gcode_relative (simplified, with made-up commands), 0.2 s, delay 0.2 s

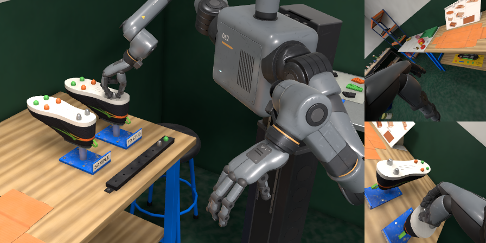R 350 -411 197, 0 -1 -100, 82 -57 0, 13, tips 16 31 124, 25 61 125, 6 61 125, -13 40 67. L 411 472 383, 0 0 -100, -100 0 0, 96, tips 17 13 122, 29 -106 123, 6 -107 125, -18 -107 121. Base. Camera 879 1078 978, -42 -77 -49, -89 45 5

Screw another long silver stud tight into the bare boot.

T1 G91 G1 X0.0 Y0.4 Z-0.4 A0.0 B0.0 C0.0 S0.0
T1 M100 (thumb) 0.9 8.1 -1.6
T1 M100 (index) 0.6 0.2 -0.6
T1 M100 (middle) 0.0 1.1 -0.5
